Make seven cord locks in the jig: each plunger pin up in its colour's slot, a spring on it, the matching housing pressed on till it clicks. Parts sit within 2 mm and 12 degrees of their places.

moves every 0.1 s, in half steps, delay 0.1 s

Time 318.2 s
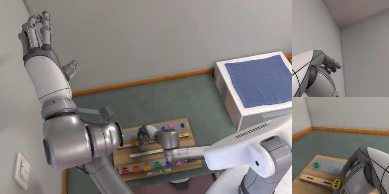C550 R468799431443581490484500599018t516527622i517574624m507547580r489544571e589767401 L446595370496517598537592486104t509510633i525388635m506387635r489387631e441685356

hold
hold
R499498497500502500500
R496500498500504500500
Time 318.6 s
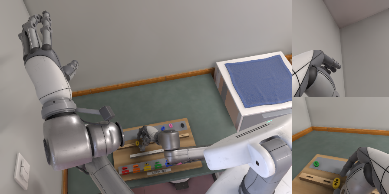C550 R468800431442581491484500599018t516527622i517574624m507547580r489544571e589767401 L446595370496517598537592486104t509510633i525388635m506387635r489387631e441685356

R495502496500508500500
R495502496500510500500
R497504497500510500500
hold
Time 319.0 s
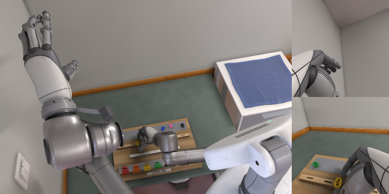C550 R467800431442581494490500600018t516527622i517574624m507547580r489544571e586768398 L446595370496517598537592486104t509510633i525388635m506387635r489387631e441685356

R497502497
R496504498
R496504498
R498504499t500502500i500498500
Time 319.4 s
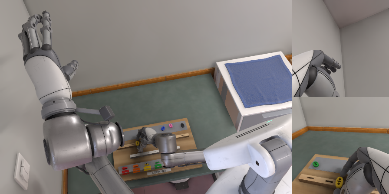C550 R466801431442581495491500600018t516527622i517574624m507547580r489544571e585769397 L446595370496517598537592486104t509510633i525388635m506387635r489387631e441685356

Rt501505500i501495500
hold
Rt501505500i501495500
R501498498t501505500i500495500
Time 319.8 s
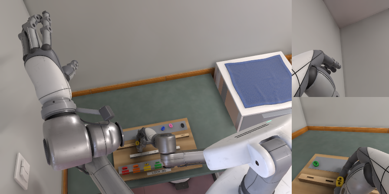C550 R466802431442581495491500600011t517531622i518570624m507547580r489544571e585769397 L446595370496517598537592486104t509510633i525388635m506387635r489387631e441685356

Rt500501500i500499500
Rt500503499i500496498m500500499r500500499
R501498498t500504498i501495497m500500496r500500497
hold
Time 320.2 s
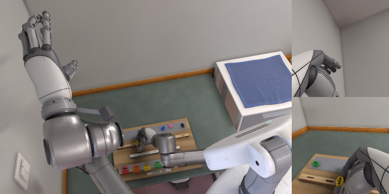C550 R466802431442581495491500600010t517532622i518569624m507547579r489544570e585769397 L446595370496517598537592486104t509510633i525388635m506387635r489387631e441685356

R501494498t500505499i501495499m500500496r500500497
R501488498t500505499m500500497r500500497
R502480496t500505499m500500497r500500497
R502476494502496494500t500505499m500500497r500500497
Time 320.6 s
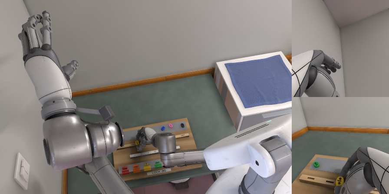C550 R466800431442581495491500600009t517533622i518568624m507547574r489544566e585769397 L446595370496517598537592486104t509510633i525388635m506387635r489387631e441685356

R503476488506482481500
R504478480509468467500t500505499m500500497r500501498e484464560
R504478469516454455500e475452576
R507478462525444445500e463444580
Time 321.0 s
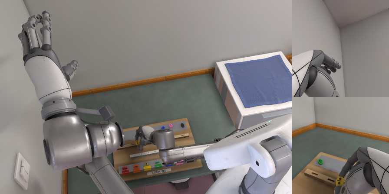C550 R467796427461592491471497596009t517533622i518568624m507547571r489545563e583762407 L446595370496517598537592486104t509510633i525388635m506387635r489387631e441685356

R507478455532438444500t500505499i501495498m500501498r500501498e453442572
R508480454537438446500e450442559
R510484450544436451500e452448548
R512488449550436456500e456454538
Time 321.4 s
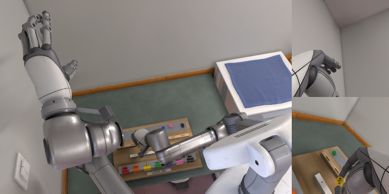C550 R471793417503599515426492567010t517533622i519568624m507548569r489545562e574751420 L446595370496517598537592486104t509510633i525388635m506387635r489387631e441685356

R515496448555436462500e464462531
R517500449558434470500e470468525
R519502447559434477500e481472520
R521504448561434484500e488474519
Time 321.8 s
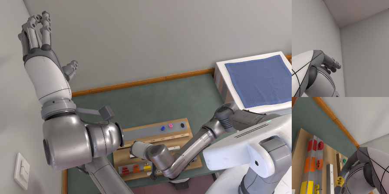C550 R474792409507585552404490528010t517533622i519568624m507548569r489545561e568745425 L446595370496517598537592486104t509510633i525388635m506387635r489387631e441685356

R521506454558440489500e493478517
R520506461550448494500e498482514
R515504474533464498500e502486512
R508502486517480500500
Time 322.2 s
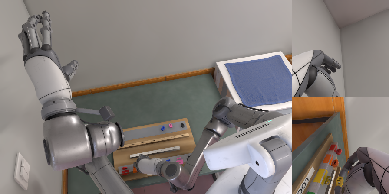C550 R477792403486561578401492488010t517533622i519568624m507548569r489545561e567741428 L446595370496517598537592486104t509510633i525388635m506387635r489387631e441685356

R502502494506492500500
R501500498
hold
hold
R501500498
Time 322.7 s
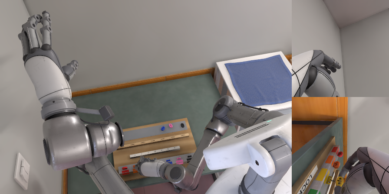C550 R477792402483558579402493484010t517533622i519568624m507548569r489545561e567741428 L446595370496517598537592486104t509510633i525388635m506387635r489387631e441685356

R500502500
R500502500502500501500
R502502501
R503504499
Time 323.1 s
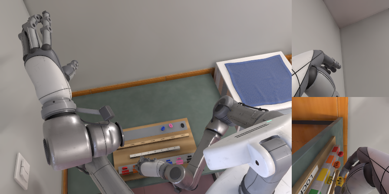C550 R477793403483558580402493484010t517533622i519568624m507548569r489545561e567741428 L446595370496517598537592486104t509510633i525388635m506387635r489387631e441685356

R501506498
R501508498
R501508498
R501506498
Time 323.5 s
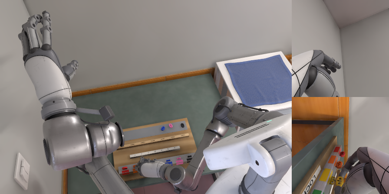C550 R477795403483558580402493484010t517533622i519568624m507548569r489545561e568742427 L446595370496517598537592486104t509510633i525388635m506387635r489387631e441685356

R501504498
R501504498
R503504499
hold
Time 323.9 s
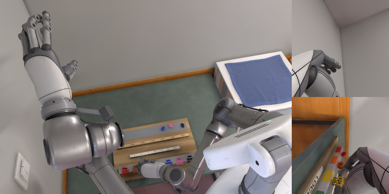C550 R477796402483558580402493484010t517533622i519568624m507548569r489545561e568742427 L446595370496517598537592486104t509510633i525388635m506387635r489387631e441685356

hold
R501498498
hold
Rt500504499i500496498
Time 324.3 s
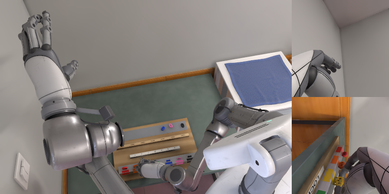C550 R477796402483558580402493484010t517533622i519568624m507548569r489545561e568742427 L446595370496517598537592486104t509510633i525388635m506387635r489387631e441685356

Rt500501500i500499500
Rt500499500i500501500
hold
Rt500499500i500501500
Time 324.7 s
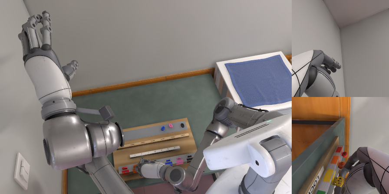C550 R477796402483558580402493484012t516531623i518570624m507548569r489545561e568742427 L446595370496517598537592486104t509510633i525388635m506387635r489387631e441685356

Rt500499500i500501500
Rt500497500i500503500
hold
Rm500499503r500499503
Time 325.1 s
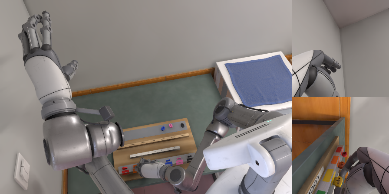C550 R477796402483558580402493484015t516529622i518572624m507548569r489545561e568742427 L446595370496517598537592486104t509510633i525388635m506387635r489387631e441685356

Ri499501500m500500506r500499506
Rm500500507r500499506
R501494498m500500507r500499506
R501488498t500501500m500499505r500499504
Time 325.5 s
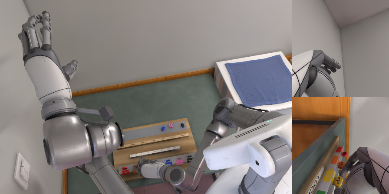C550 R477796402483558580402493484016t516528622i517573624m507547577r489544569e568742427 L446595370496517598537592486104t509510633i525388635m506387635r489387631e441685356

R501480498496500498500
R502478501488500497500t500502500i500497500m500500502r500500502
R500480504468500493500t501505500i501494500e514468529
R500484506447500491500t501505500e528452544
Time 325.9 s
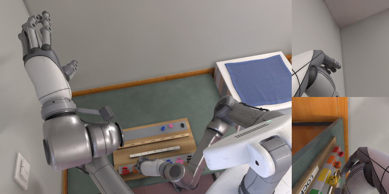C550 R477793403484567573401493485013t516530623i518571624m507547580r489543571e570739430 L446595370496517598537592486104t509510633i525388635m506387635r489387631e441685356

R501486509428498486500t501506500i501494500e542436552
R502488512417496481500t501506500i501494500e546422556
R500488511415496480500t501505500i501494500e535412553
R500488511423496482500t501505500i500494500
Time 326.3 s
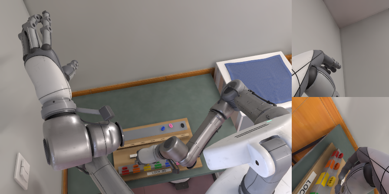C550 R478792403494596527401498485002t517537623i519563624m507547580r489544571e577724441 L446595370496517598537592486104t509510633i525388635m506387635r489387631e441685356

R499490508447496487500t501505500i500494500
R498492506470498494500t501505500i500494499
R499496502486500497500t501505500i501495499
Rt500503499i500497498
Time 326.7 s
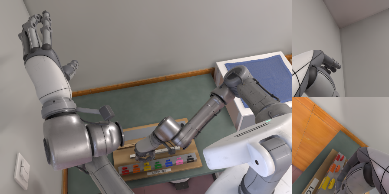C550 R477791403500600500401500484000t518543623i519557624m507547580r489544571e578715445 L446595370496517598537592486104t509510633i525388635m506387635r489387631e441685356

Rt501509496i502491495m500500498r500500498
Rt501511495i502488494m500500496r500500497
Rt500505498i501495498r500500497
R502502496t500502499i500498499m500500497r500500497
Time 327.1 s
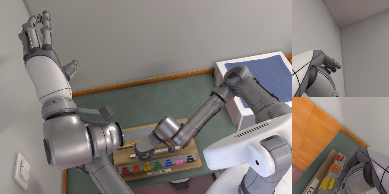C550 R478791403500600500401500484000t519544622i520555623m507547577r489544569e578714445 L446595370496517598537592486104t509510633i525388635m506387635r489387631e441685356

R500504494t500501500m500500497r500500497
R501508492m500500497r500500497
R501510492t500502499r500501498
R500508494i501498499
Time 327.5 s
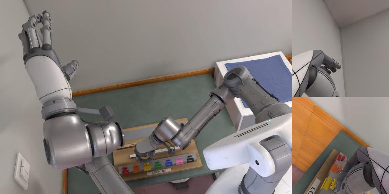C550 R478793402500600500401500484000t518543622i520556623m507547573r489544565e578716444 L446595370496517598537592486104t509510633i525388635m506387635r489387631e441685356

R502506496
R502506496
R502506496
R501506498t500502499
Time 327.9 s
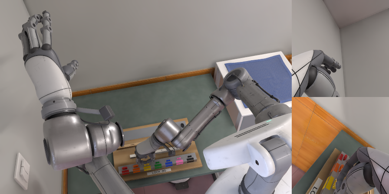C550 R478794402500600500401500484000t518543622i520556623m507547573r489545565e578718444 L446595370496517598537592486104t509510633i525388635m506387635r489387631e441685356

R501508498i500499499
R501512498
R503514499t501505498i500496498m500500501
R503516499t503513495i502488494m499500500
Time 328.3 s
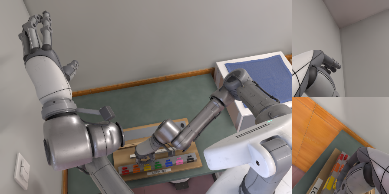C550 R477795402500600500401500484000t519543621i520555621m507547573r489545565e578718444 L446595370496517598537592486104t509510633i525388635m506387635r489387631e441685356

R503518499t504521491i504482489m500501498r500501498
R502522501i504482490m500500497r500501497
R502524501m500500497
Rt499495503i499504504m500499509r500498508
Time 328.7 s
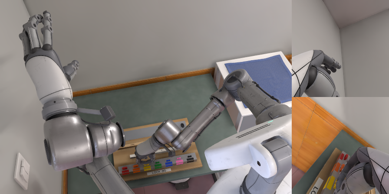C550 R477795402499600500401499484000t519543620i520553620m507547571r489546563e578719443 L446595370496517598537592486104t509510633i525388635m506387635r489387631e441685356

Rt499496502i499504503
Rt500504499i501496499m500500506r500499506
Rt501513496i502489494m500501498r500501498
R504518500t502518494i503486492m500500496r500500497
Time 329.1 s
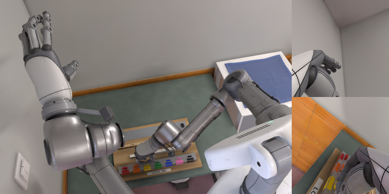C550 R477796402500600500401500484000t519542619i521552619m507547578r489544570e578719443 L446595370496517598537592486104t509510633i525388635m506387635r489387631e441685356

R504512500t501517495m500500497r500500497
R504502500t501517494i502487493m500500498r500500498
R504486500504500500500t501512497i502492497m500500499r500500499
R504474502508500501500t500503500i500502501m500500502r500500503
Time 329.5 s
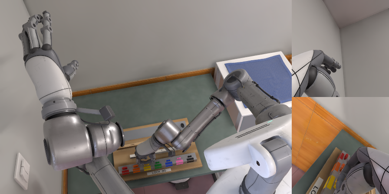C550 R478795402500600501401500484000t519543620i520553620m507547575r489544566e578718444 L446595371496517598537592486104t509510633i525388635m506387635r489387631e441685356

R510476508524504504500t499496502i498510503m499501504r500499505
R517488516545508507500t499496502i498510503
R522502524565510509500m500500502r500500502e496544479
R526508532579512508500m500500502
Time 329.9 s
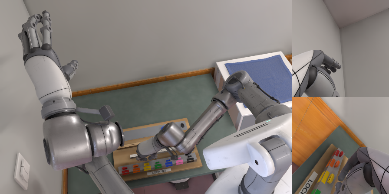C550 R481792407497596529401500488000t518539622i519562624m507548579r489543571e579723442 L446595370496517598537592486104t509510633i525388635m506387635r489387631e441685356

R524512536586514507500t500499500i500501500
R524514536586514505500m500500501
R522512531575512502500e461548464
R519514523560510501500e465536470
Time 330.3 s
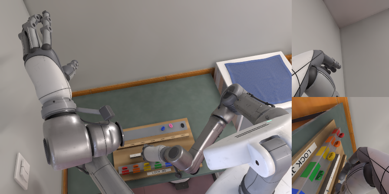C550 R485794417498565576400500498001t518538622i519563624m507547580r489543571e574734434 L446595370496517598537592486104t509510633i525388635m506387635r489387631e441685356

R510512513539506501500e474524479
R505512504
R502508501506502500500
R503504499503500499500
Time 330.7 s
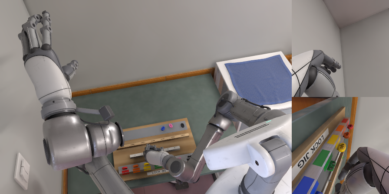C550 R487795419500550586400499501001t518538622i519563624m507547580r489543571e571738431 L446595370496517598537592486104t509510633i525388635m506387635r489387631e441685356

hold
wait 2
R501502498
R501506498
R501508498
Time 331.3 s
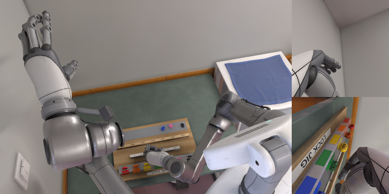C550 R487796419501550587400500501001t518538622i519563624m507547580r489543571e571738431 L446595370496517598537592486104t509510633i525388635m506387635r489387631e441685356

R501508498
R501508498
R501508498
R501506498
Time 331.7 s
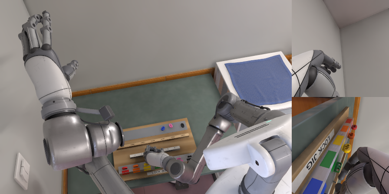C550 R487798419501550587400500501001t518538622i519563624m507547580r489543571e571739430 L446595370496517598537592486104t509510633i525388635m506387635r489387631e441685356

R501504498
R501502498
hold
R501500498
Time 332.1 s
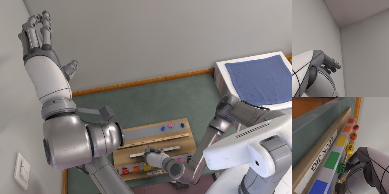C550 R487799419501550587400500501001t518538622i519563624m507547580r489543571e571740430 L446595370496517598537592486104t509510633i525388635m506387635r489387631e441685356

Rt500501500i500499500
Rt501504500i501495500
hold
Rt500504500i500495500
Rt501504500i500495500
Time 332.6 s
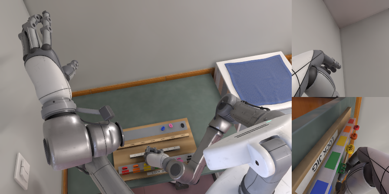C550 R487799419501550587400500501000t518542622i520560624m507547580r489543571e571740430 L446595370496517598537592486104t509510633i525388635m506387635r489387631e441685356

Rt500502500i500498500
Rt500506498i501494497m500500499r500500499
Rt501511496i502489494m500500496r500500497
Rt502517493i504483490
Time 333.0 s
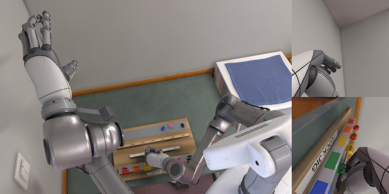C550 R487799419501550587400500501000t519544622i520557624m507547579r489544571e571740430 L446595370496517598537592486104t509510633i525388635m506387635r489387631e441685356

Rt501512495i502488494m500500497r500500497
Rt501509497i502492496m500500497r500500497
Rt501509496m500500497r500500497
Rt501510495i501490494m500500497r500500497
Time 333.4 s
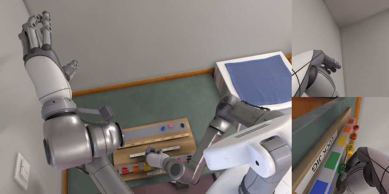C550 R487799419500550587400500501000t519545622i521556624m507547575r489544567e571740430 L446595370496517598537592486104t509510633i525388635m506387635r489387631e441685356

Rt501512495i501488493m500500497r500501497
Rt501514493i502486491m500500497r500501497
Rt501512495i501488493m500500497r500501497
Rt502514494i500487492m500500497
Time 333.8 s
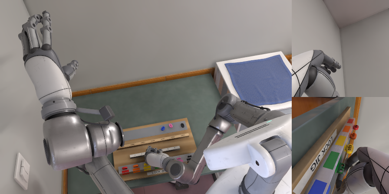C550 R487799419500550587400500501000t519545622i522556624m507547571r489544563e571740430 L446595370496517598537592486104t509510633i525388635m506387635r489387631e441685356

Rt502517492i501484489m500501497r500501498
Rt502518491i499484489
Rt502518491i503483488r499502499
Rt502518492i504483489
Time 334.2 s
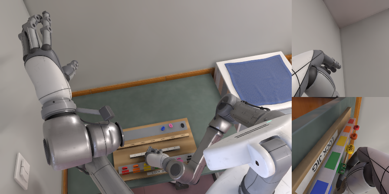C550 R487799419501550587400500501000t519546621i520555623m507548568r489546561e571740430 L446595370496517598537592486104t509510633i525388635m506387635r489387631e441685356

Rt502518492
Rt502518492
Rt502518492
Rt503515493i503486491m500501498r500501499
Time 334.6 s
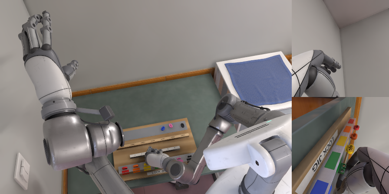C550 R487799419501550587400500501000t519545622i520555623m507548568r488547560e571740430 L446595370496517598537592486104t509510633i525388635m506387635r489387631e441685356

Rt502508496i502492495m500501497r500501498
Rt501502499i501498498r500501498
Rt500499500i500501500m500500501r500499500
Rm500499504r500498503
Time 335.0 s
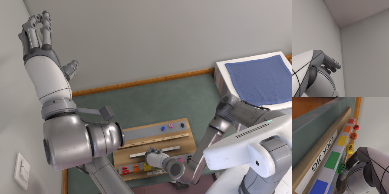C550 R487799419501550587400500501000t519544622i520556623m507549565r488547559e571740430 L446595370496517598537592486104t509510633i525388635m506387635r489387631e441685356

Rm500498506r501498504
Ri500500499m500499505r501498504
Rm500499504r500499503
Rt500499500i500501500r500499503
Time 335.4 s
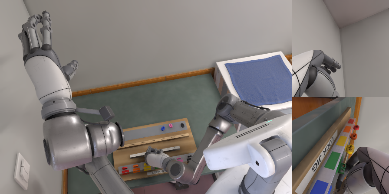C550 R487799419501550587400500501000t519543622i520557623m507548572r489545563e571740430 L446595370496517598537592486104t509510633i525388635m506387635r489387631e441685356

Rt500497500i500502501m499499509r500499508
Rt500498501
Rt500502499i500499499m500500505r500500504
Rt502510496i501493495m500501498r500500498
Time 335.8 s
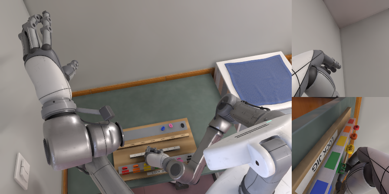C550 R487799419501550587400500501000t518543622i520558623m507547579r489544571e571740430 L446595370496517598537592486104t509510633i525388635m506387635r489387631e441685356

Rt503516493i502486491m500500496
Rt503516493i503487491r500500497
Rt502509496i501491495m500500497r500500497
Rt500497502i499503503m500500504r500500504
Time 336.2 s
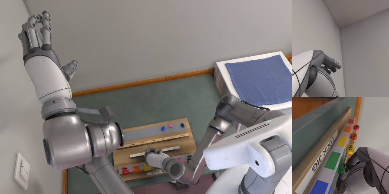C550 R487799419501550587400500501000t519546620i520556621m507547576r489544567e571740430 L446595370496517598537592486104t509510633i525388635m506387635r489387631e441685356

Rt500499503i500500503
Rt500500502
Rt500502499i500496498m500501501r500500501
Rt502511495i502488493m500500497r500500497
